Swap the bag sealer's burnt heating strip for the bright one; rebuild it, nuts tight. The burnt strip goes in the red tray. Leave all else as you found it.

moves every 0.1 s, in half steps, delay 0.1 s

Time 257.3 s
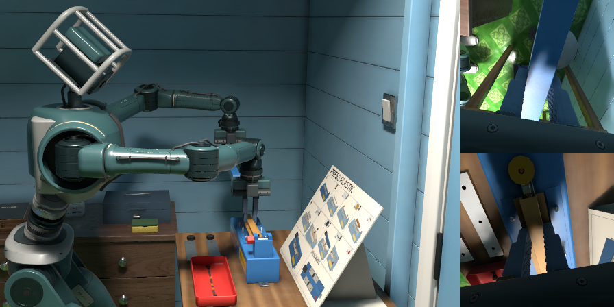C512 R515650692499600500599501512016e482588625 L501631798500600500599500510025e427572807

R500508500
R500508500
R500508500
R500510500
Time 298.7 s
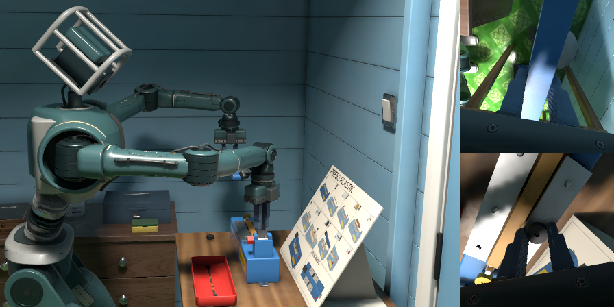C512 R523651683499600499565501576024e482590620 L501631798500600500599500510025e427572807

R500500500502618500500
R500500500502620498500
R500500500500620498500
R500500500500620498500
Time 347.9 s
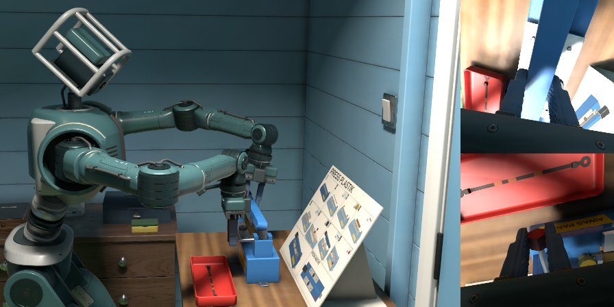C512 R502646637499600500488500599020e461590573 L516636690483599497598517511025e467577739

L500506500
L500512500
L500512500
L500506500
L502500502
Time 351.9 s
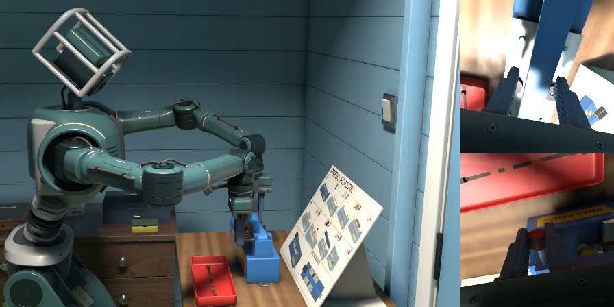C512 R507646638499600500488500599020e464590576 L517645689501600500599499511042e467577743

R510500501
R510500501
R510500501
R510500501
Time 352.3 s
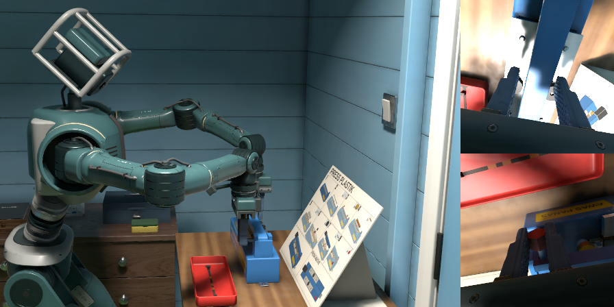C512 R509646638499600500488500599020e465590577 L517645689501600500599499511042e467577743

R510500501
R510500501
R510500501
R508500501
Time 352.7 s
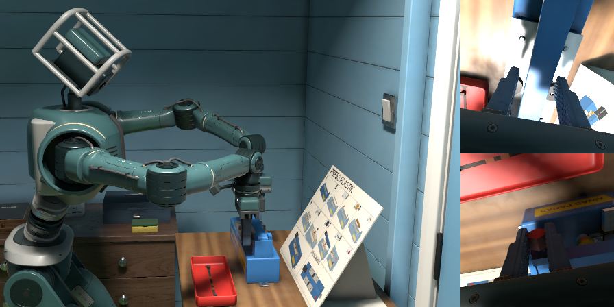C512 R511646638499600500488500599020e466590578 L517645689501600500599499511042e467577743

R508500501
R510500501
R510500501
hold
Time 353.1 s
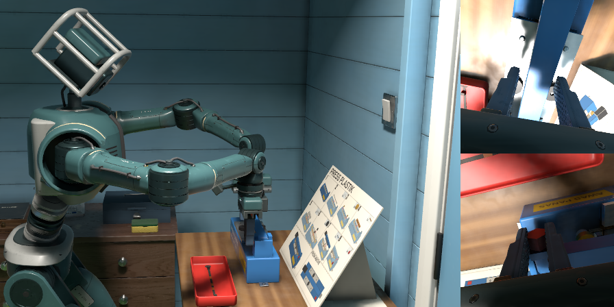C512 R513646639498600500488500599020e467590579 L517645689501600500599499511042e467577743

hold
hold
hold
L502502500498500500500
hold
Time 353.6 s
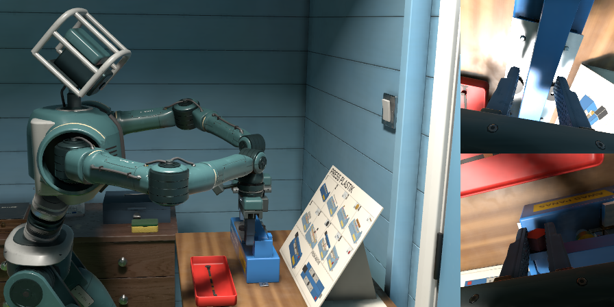C512 R513646639498600500488500599020e467590580 L516645689501600500599499511042e467577743

hold
hold
R502500500500500500500
hold
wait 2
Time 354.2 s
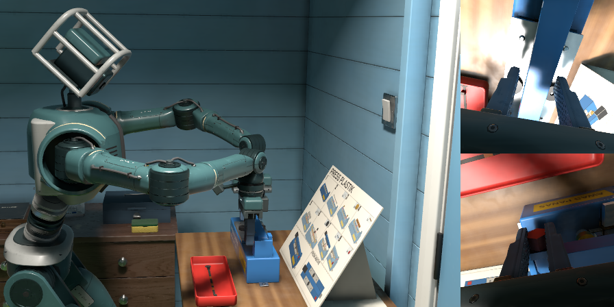C512 R513646639498600500488500599020e467590580 L517645689501600499599500511042e467577744

R500500500
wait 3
R500500500500500500518 L500488500
R500498500 L498476502
R504484500500500498500 L491458511
R504468500 L478448522500502500517
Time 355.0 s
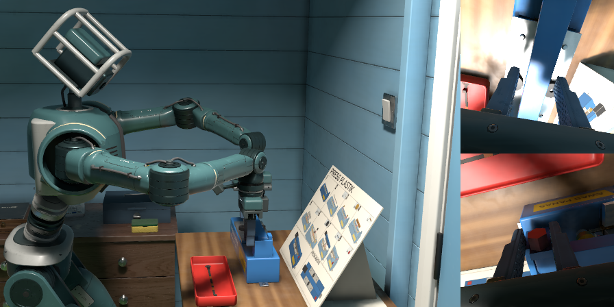C512 R513646639498600500488500599034e467590580 L517642689501600499599499511042e467576744

R487448493 L459448540
R466434483500500500522 L441456556500502502500e475456579
R439438469 L431462564500504502500e465456585
R420446459 L430464569500506500500
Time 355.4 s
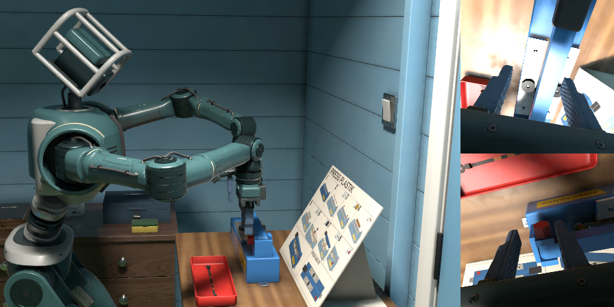C512 R510636637499600500488500599046e465586577 L508632697501600499600499510059e463567756

R412454454 L432468566502506500500
R412458454 L432470566502506502500
R420466457 L432472566500506502500
R428472462 L435474564500506502500e448484569
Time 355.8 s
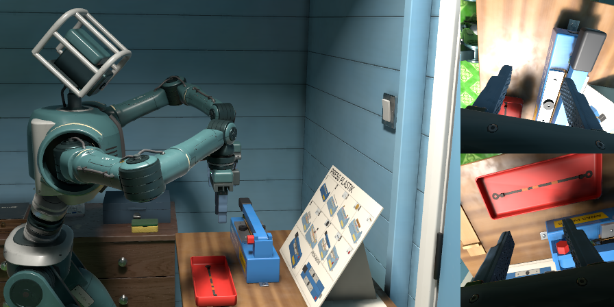C512 R492625627500600500488500599060e452584565 L493625711501600499600499505059e454561775

R441478471 L443478555502506502500e451486557
R454484476 L450482549502506502500e456492548
R471490485 L459486540500506502500
R481496490 L469490531500504502500
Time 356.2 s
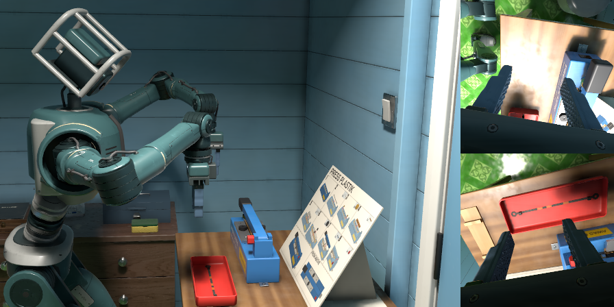C512 R479620620500600500488500599060e441583558 L480620723501600500600499501059e443559788

L480496520502504502500
R498500498 L487498511
L495500507
hold
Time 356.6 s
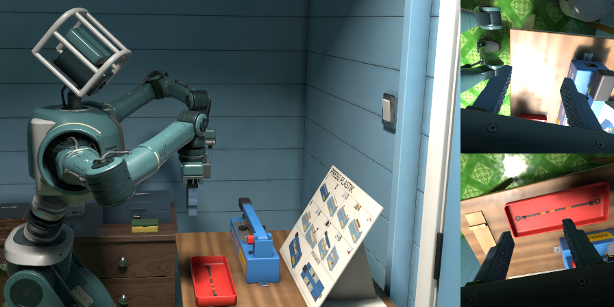C512 R477619619499600500488500599060e439583557 L475618728500600500600500498059e439559793

hold
hold
hold
hold
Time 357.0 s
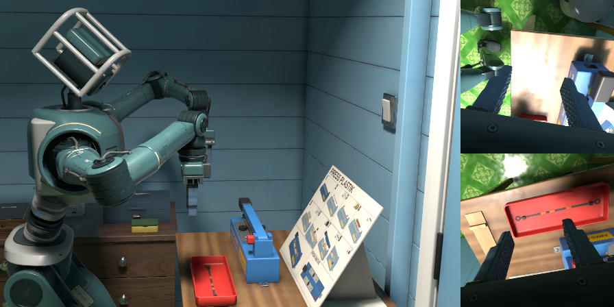C512 R477619619499600500488500599060e439583557 L475619728500600500600500498059e438559793

hold
hold
hold
hold
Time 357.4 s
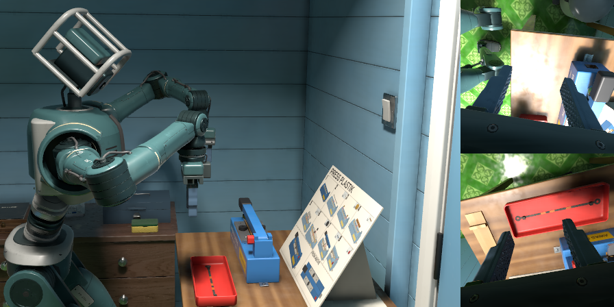C512 R477619619499600500488500599060e439583557 L475619728500600500600500498059e438559793

done
